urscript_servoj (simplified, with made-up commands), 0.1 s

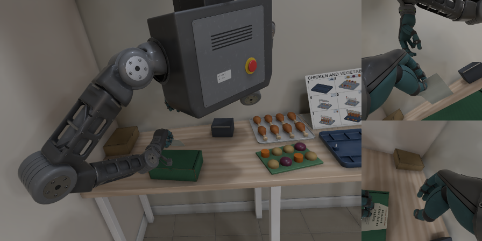R joints 22 21 -57 138 1 -108 52, 345 -19 288, 0 -1 -100, 99 17 0, 30, tips 15 24 124, 24 69 125, 7 70 126, -10 40 66. L joints -9 61 -60 123 54 30 -31, 284 70 179, 51 -60 -62, -39 48 -79, 0, tips 15 -40 123, 21 -51 124, 4 -52 125, -13 -48 121. Torso joints 625. Base. Camera -523 441 680, 79 -44 -42, -55 -82 -18
right: servoj([0.3766, 0.3611, -1.0024, 2.4099, 0.0162, -1.8828, 0.9053])
right: rq_move(175)
right: set_thumb([0.015, 0.024, 0.124])
right: set_index([0.024, 0.069, 0.125])
right: set_middle([0.007, 0.070, 0.126])
right: set_ring([-0.010, 0.040, 0.066])
left: servoj([-0.1561, 1.0714, -1.0475, 2.1393, 0.9346, 0.5184, -0.5346])
left: rq_move(255)
left: set_thumb([0.015, -0.040, 0.123])
left: set_index([0.021, -0.051, 0.124])
left: set_middle([0.004, -0.052, 0.125])
left: set_ring([-0.013, -0.048, 0.121])
set_torso([0.625])
set_base([0.000, 0.000, 0.0000])

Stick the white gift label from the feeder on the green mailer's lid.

right: set_middle([0.006, 0.069, 0.125])
left: servoj([-0.1473, 1.0566, -1.0604, 2.1106, 0.9193, 0.5214, -0.5185])
left: set_thumb([0.015, -0.046, 0.121])
left: set_index([0.021, -0.047, 0.122])
left: set_middle([0.004, -0.048, 0.123])
